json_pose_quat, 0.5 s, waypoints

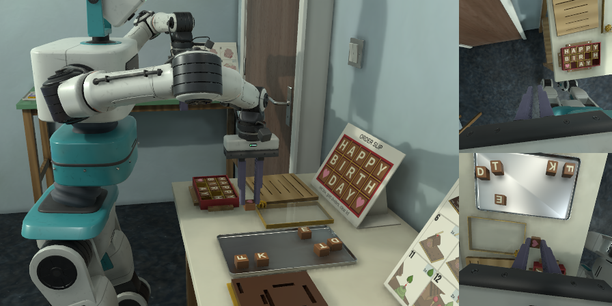R 443 -125 68, 0 0 -100, -99 -13 0, 26. L 260 260 218, 0 0 -100, 16 -99 0, 14. Base. Camera 335 -1200 562, 5 94 -33, 100 -5 2
{"right": {"position": [0.443, -0.125, 0.068], "rotation": [0.000, -0.750, 0.661, -0.002], "gripper": 0.026}, "left": {"position": [0.260, 0.260, 0.218], "rotation": [0.001, -0.997, -0.080, -0.001], "gripper": 0.014}, "base": [0.000, 0.000, 0.000]}

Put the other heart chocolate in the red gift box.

{"right": {"position": [0.344, -0.037, 0.067], "rotation": [-0.001, -0.758, 0.652, 0.002], "gripper": 0.023}, "left": {"rotation": [0.000, -0.997, -0.080, -0.002]}}
